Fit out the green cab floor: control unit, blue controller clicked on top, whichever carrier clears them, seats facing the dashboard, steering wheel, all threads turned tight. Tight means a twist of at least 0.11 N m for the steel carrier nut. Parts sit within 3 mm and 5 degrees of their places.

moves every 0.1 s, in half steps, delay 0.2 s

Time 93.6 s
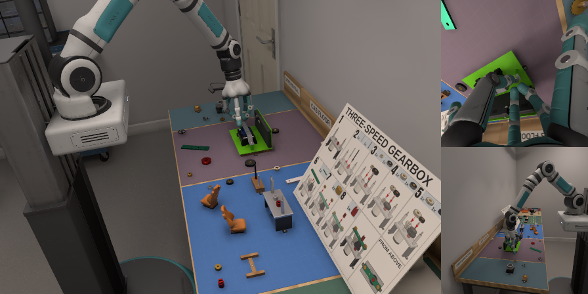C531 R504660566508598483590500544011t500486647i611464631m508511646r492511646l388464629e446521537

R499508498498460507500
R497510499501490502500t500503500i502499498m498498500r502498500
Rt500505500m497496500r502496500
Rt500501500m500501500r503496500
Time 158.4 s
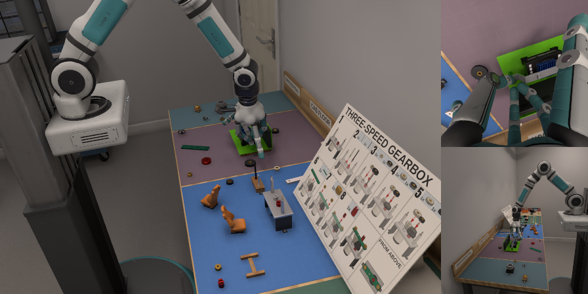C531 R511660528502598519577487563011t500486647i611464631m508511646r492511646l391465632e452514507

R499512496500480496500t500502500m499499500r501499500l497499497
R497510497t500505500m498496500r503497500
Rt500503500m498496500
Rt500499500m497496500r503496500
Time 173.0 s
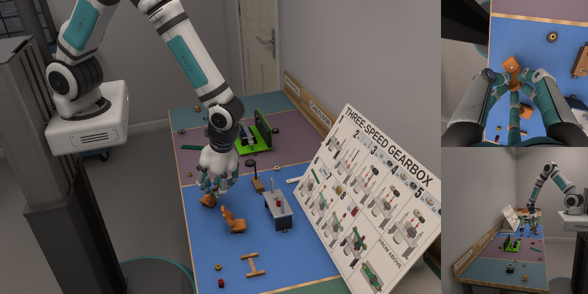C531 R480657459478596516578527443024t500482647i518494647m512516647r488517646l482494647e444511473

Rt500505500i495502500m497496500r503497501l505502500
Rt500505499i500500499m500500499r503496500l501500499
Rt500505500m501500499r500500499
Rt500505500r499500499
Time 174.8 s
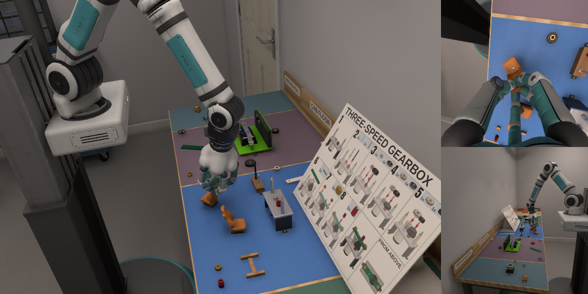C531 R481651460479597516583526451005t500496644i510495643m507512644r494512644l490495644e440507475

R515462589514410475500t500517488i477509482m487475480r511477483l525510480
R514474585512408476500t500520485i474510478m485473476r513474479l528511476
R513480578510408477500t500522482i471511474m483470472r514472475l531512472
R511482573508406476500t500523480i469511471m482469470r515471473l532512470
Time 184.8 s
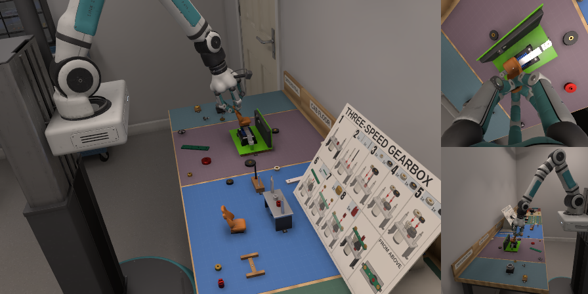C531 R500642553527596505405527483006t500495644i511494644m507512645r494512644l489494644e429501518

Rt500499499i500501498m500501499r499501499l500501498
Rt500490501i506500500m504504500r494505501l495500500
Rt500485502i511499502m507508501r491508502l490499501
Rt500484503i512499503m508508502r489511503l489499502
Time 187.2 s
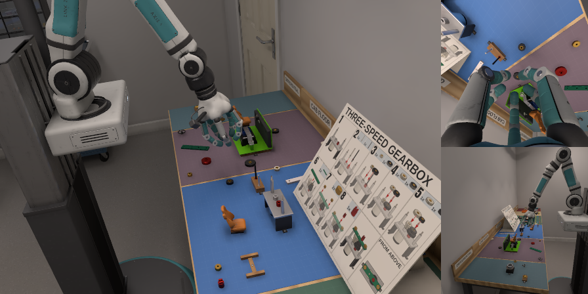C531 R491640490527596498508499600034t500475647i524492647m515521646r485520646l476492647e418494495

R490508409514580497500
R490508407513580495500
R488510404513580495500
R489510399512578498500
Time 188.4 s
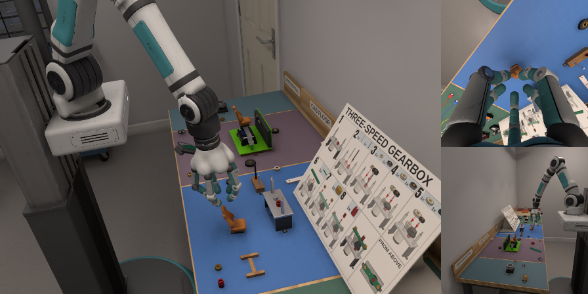C531 R485647435507600501600493500034t500475647i524492647m515521646r485520646l476492647e430503470

hold
hold
hold
hold
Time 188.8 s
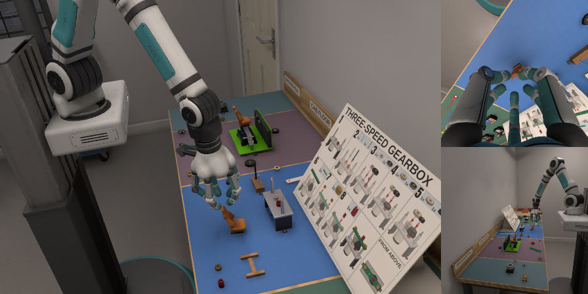C531 R485647435507600500600493499034t500475647i524492647m515521646r485520646l476492647e430504470

hold
R499498503
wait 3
R501520502502500499500
R503538501502498499500
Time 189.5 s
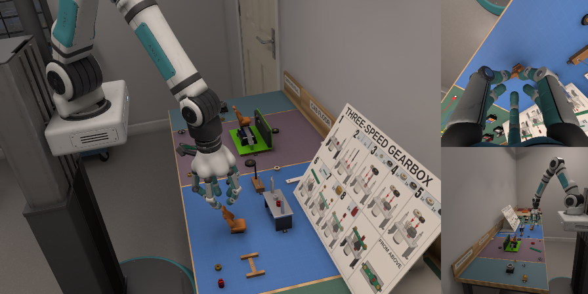C531 R485647435507600500600493499034t500475647i524492647m515521646r485520646l476492647e430504470

R503542501
R503532501
R500516500
R498504501
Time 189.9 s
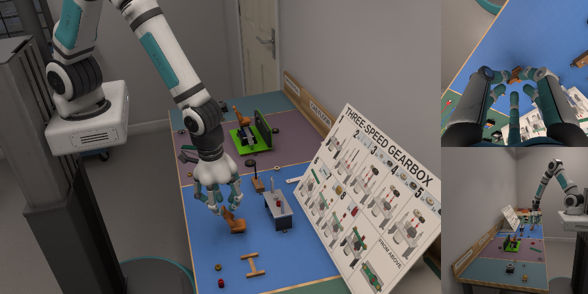C531 R486655435507600501600493500034t500475647i524492647m515521646r485520646l476492647e435508467

hold
hold
Rt500502500i498501500m499499500r501499500l502501500
Rt500505500i495501500m498496500r503497500l504502500
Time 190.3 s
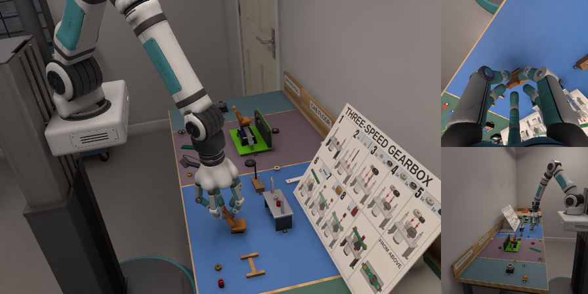C531 R486656435507600501600493500034t500475647i524492647m515521646r485520646l476492647e436508467

Rt500505500l505502500
Rt500505500i495502500m498496500r502497500l505502500
Rt500505500i500500499m497496500r502496500l500500499
Rt500505500m497496500r502496500
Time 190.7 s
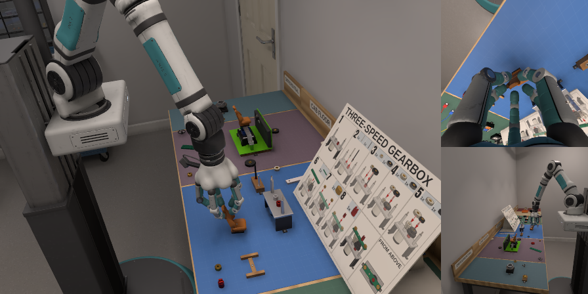C531 R486656435507600501600493500026t500480647i521493647m513517646r487518646l478493647e436508467

Rt500505500m497496500r503496500l499499499
Rt500505500m497496500r503496500
Rt500505500m497496500r503496500
Rt500506500m497496500r503496500
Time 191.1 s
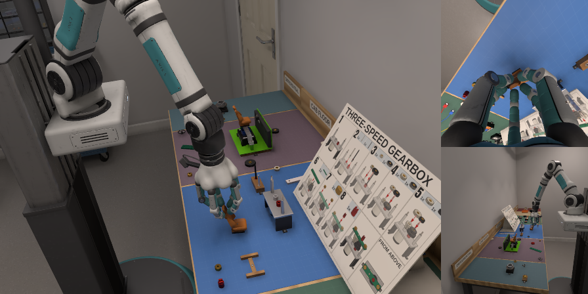C531 R486656435507600501600493500017t500486647i521493646m510513647r489514646l478493646e436508467

Rt500506500m497496500r503496500
Rt500506500m496495500r503496500
Rt500502499i499500500m498498499r501498499l501500500
Rt500514490i483505491m488484487r511485488l517506491
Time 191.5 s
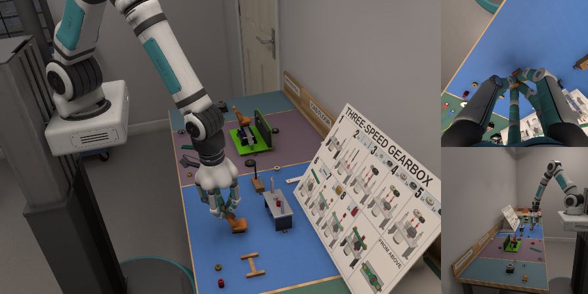C531 R486656435507600501600493500007t500491648i521493646m507510648r492511647l478493646e436508467

Rt500525480i469510479m480473472r520473473l531510479
Rt500531474i464512470m477468462r523469464l537512470
hold
Rt500529476
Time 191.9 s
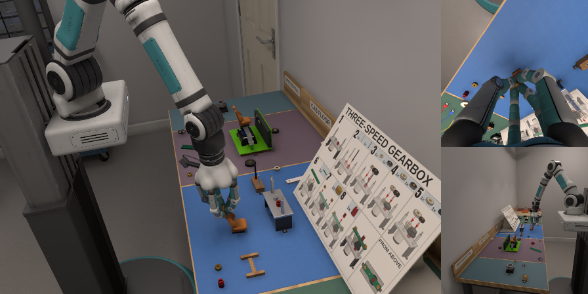C531 R486656435507600501600493500004t500492647i519494645m506509647r494509646l480494646e436508467

hold
hold
R499472503
R501448513
R505440552500498500500
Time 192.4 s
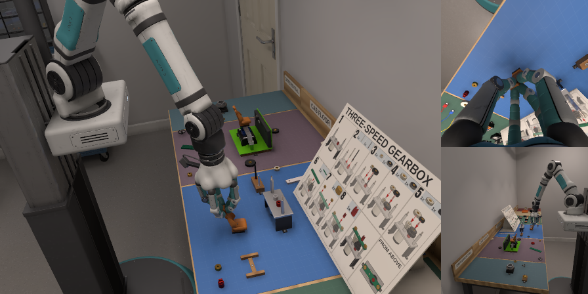C531 R486655435507600501600493500003t500493646i519494645m506509647r494509646l480494646e435507468

R511446594501496502500
R517456620501494502500
R518466628500494500500
R518474628500494500500
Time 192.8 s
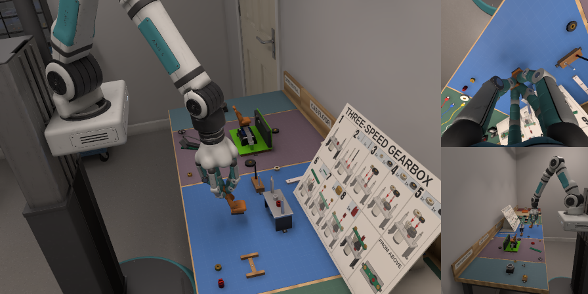C531 R489643449507600501600493502003t500493646i519494645m506509647r494509646l480494645e428500479

R518478628502494499500
R518482628502494499500
R517484631503494501500
R517484631503492501500
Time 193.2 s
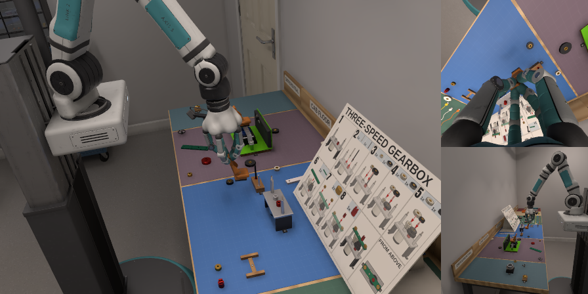C531 R493638477507600500600493507003t500493646i519494645m506509646r494509646l480494645e425497491

R519486630502492499500
R519490630502494499500
R519492630502494499500
R518494624502494499500
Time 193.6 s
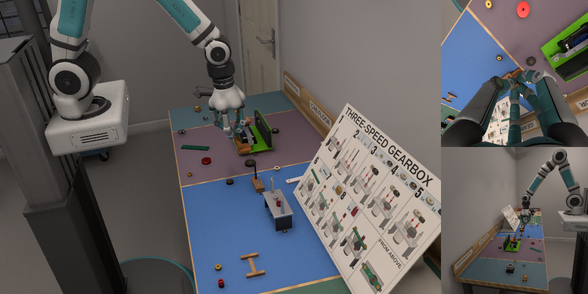C531 R497635505507600500599493512003t500493646i519494645m506509646r494509646l480494645e426497501

R517496616503494501500
R514500597
R511504577502498499500
R505514545
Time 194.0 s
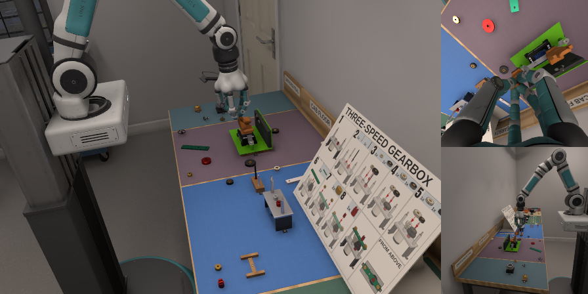C531 R502634533506600501599494516003t500493646i519494645m506509646r494509646l480494645e430500510

R502522516
R500516500
hold
hold
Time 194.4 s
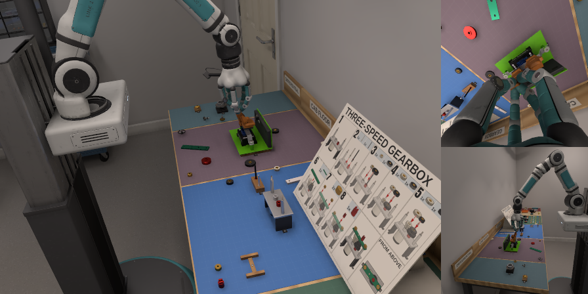C531 R503638540506600501598494516003t500493646i519494645m506509646r494509646l480494645e433502513

hold
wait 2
R500500496
hold
R499498496
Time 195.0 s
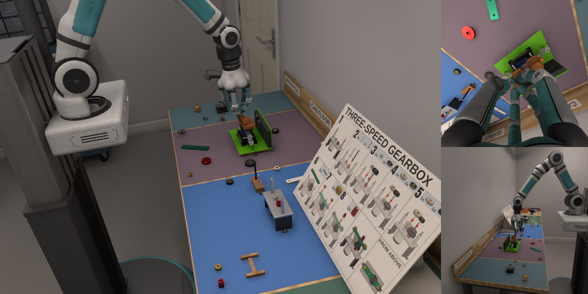C531 R503638540506600501598493516003t500493646i519494645m506509646r494509646l480494645e433502513

hold
hold
R493500498500502500500
R489504498500504500500
R490506497500504500500
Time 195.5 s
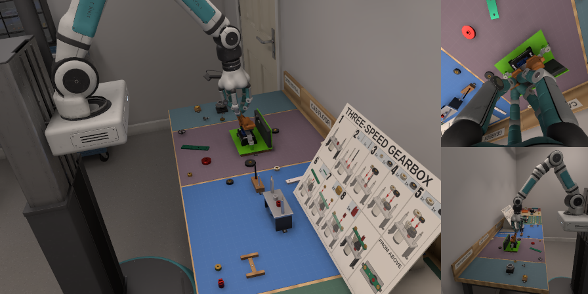C531 R502639540506600501599493515003t500493646i519494645m506509646r494509646l480494645e433502513

R495506498
R497506499
R499506498
R499508498
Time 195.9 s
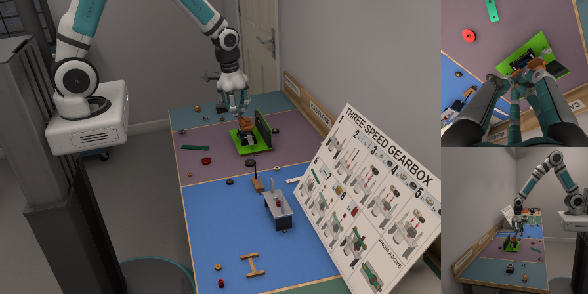C531 R501640539506600501599493514003t500493646i519494645m506509646r494509646l480494645e433502513

R499510498
hold
hold
R502510499
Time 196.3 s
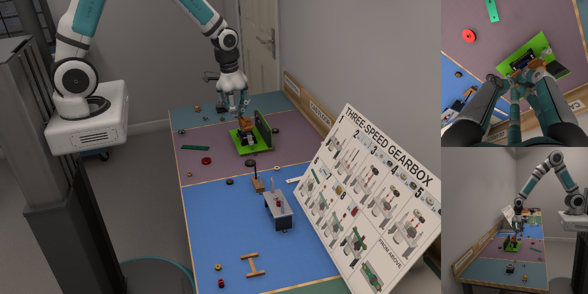C531 R501640539507600501599493514003t500492646i519493645m506508646r494509646l480494645e433502513

hold
hold
R502502499
R502496499
R499496498
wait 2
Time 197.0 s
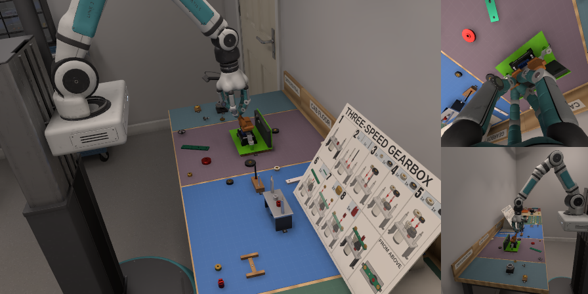C531 R501639540507600501599493514003t500493646i519494645m506509646r495509646l480494645e433502513

hold
hold
R497500499502502499500
hold
R499500498
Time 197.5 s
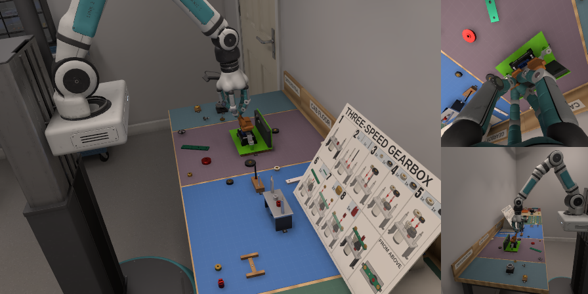C531 R501640540507600501599493513003t500493646i519494645m506508646r495509646l480494645e433502513

R499504498
R499506498
R499508498
R499510498
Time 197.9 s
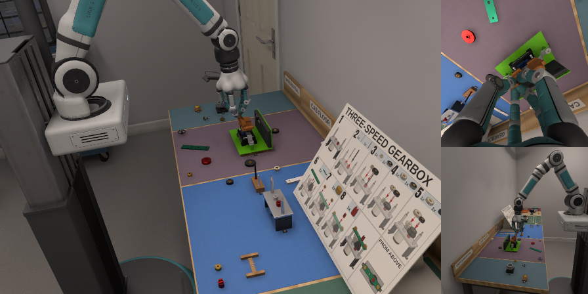C531 R501640540507600501599493513003t500492646i519493645m506508646r495509646l480494645e433502513

hold
R501510497
hold
hold
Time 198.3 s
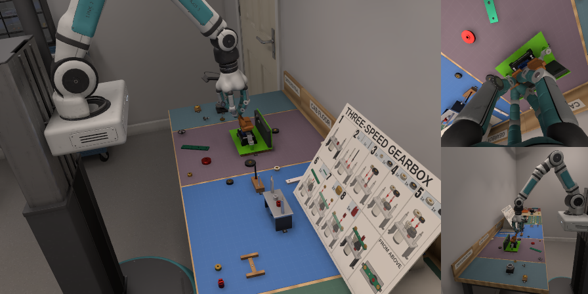C531 R501640540507600501599493513003t500492646i519493645m506508646r495509646l480494645e433502513

R501502497
R501496497
hold
hold
hold
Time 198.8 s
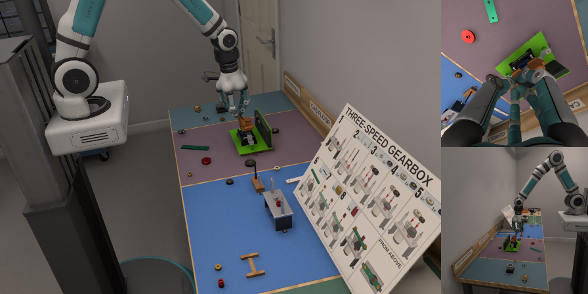C531 R501639540507600501599493513003t500493646i519493645m506508646r495509646l480494645e433502513

R501496497500502500500
R505496496500504500500
hold
hold
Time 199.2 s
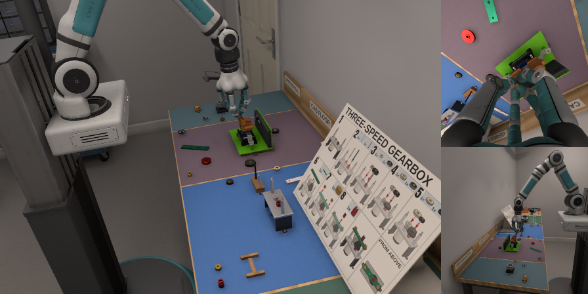C531 R502639540507600501599493512003t500493646i519493645m506508646r495509646l480494645e433502513

hold
R497502497
R497506499
R499506498
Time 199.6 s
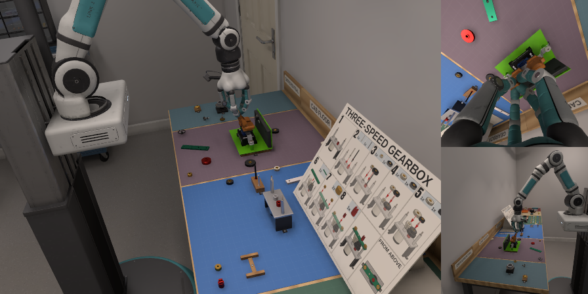C531 R502640539507600501599493511003t500493646i519493645m506508646r495509646l480494645e433502513

hold
hold
hold
R501504497
R504510499
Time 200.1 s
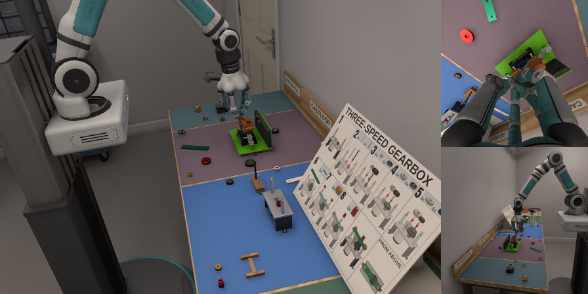C531 R502640539507600501599493511003t500493646i519493645m506508646r495509646l480494645e434502513

R506514498
R506520500
R508526499
R511528500
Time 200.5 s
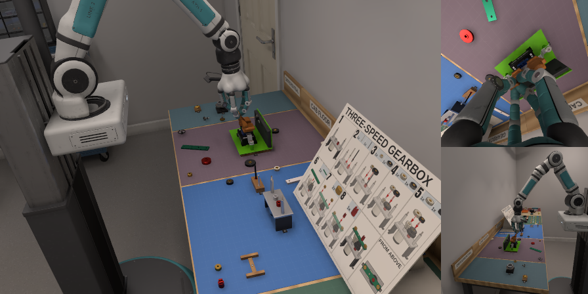C531 R502641540507600501599493511003t500492646i519493645m505508646r495509645l479494646e435503514

hold
hold
R509520501
R506512500
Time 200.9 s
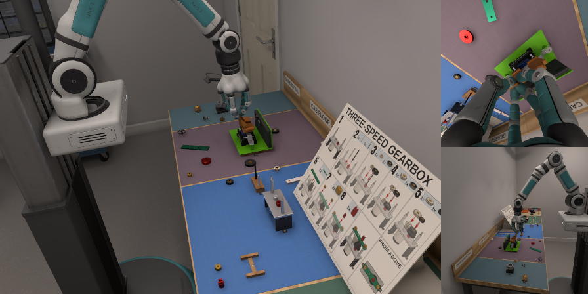C531 R502641539507600502599493511003t500491647i519492645m505507645r495508645l479493646e435503514

R504504499
R502500499
R502498499
hold
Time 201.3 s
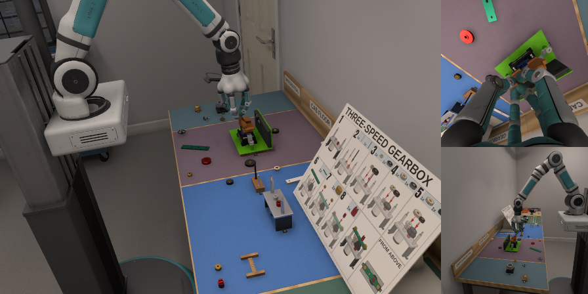C531 R502641539506600501599494511003t500492647i519492645m505508646r495509645l480493646e434503513

hold
R501496497
R501494497
hold
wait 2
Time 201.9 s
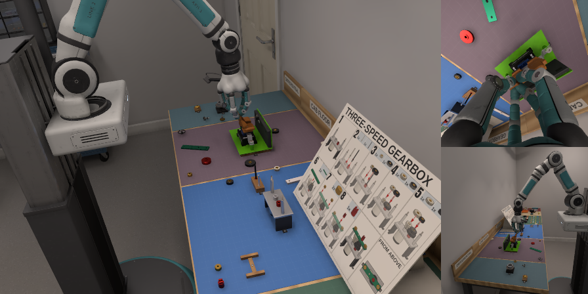C531 R502641539507600502599493511003t500492647i519493645m505508646r495509645l480493646e434503513

hold
R499496498i465513471m478470465r521470467
R499498498t500520484i472510481m484478477r515478478l529510479
Rt500500495i489505494m497496493r502496494l512504493
Rt500485500i503500501m508511500r492510501l498499500
Rt500483501i505500502m509512502r491512502l496499501
Rt500483502i506500502m508512503r492511503
Rt500493501l496499501
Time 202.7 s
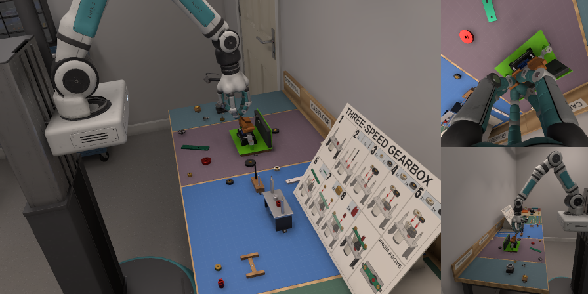C531 R502641539507600501599493511013t500485645i519493645m508511644r492511644l479493646e434503513

Rt500499500i502500501
R497494497t500502500l499500500
R496474500501498497500i502499500l501500500
R484458504502490495500t500498500i503499500m501502500r498502500l499500500
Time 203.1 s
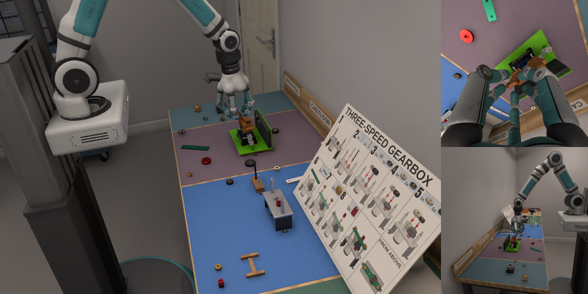C531 R502641539507600501599493511035t500474647i523493647m515520647r486520646l475492647e434502513

R450474526504472488500t500495500i505498500m503504500r497504500l496499500
R416508548505454481500
R398530559506438476500
R397538560506430476500
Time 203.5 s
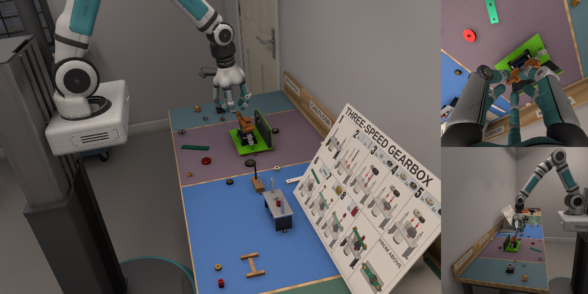C531 R492637545515599506594484530042t500471647i527491647m517523647r484523646l473491647e424498512

R400540558501426485500
R402544557493422492500
R404548561489422498500
R406552560486424503500
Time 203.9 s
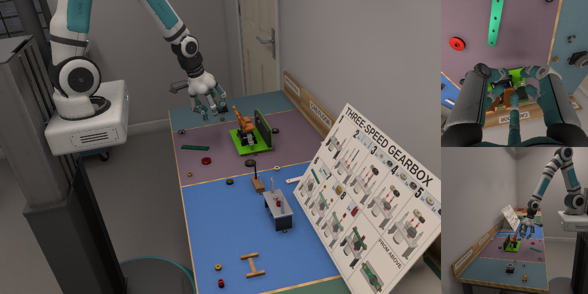C531 R474644557522596515568474569044t500470647i529491647m518524647r483524646l471491647e418497518

R410552556483430507500
R421552550482438509500
R437550542480452514500
R452546532480466514500
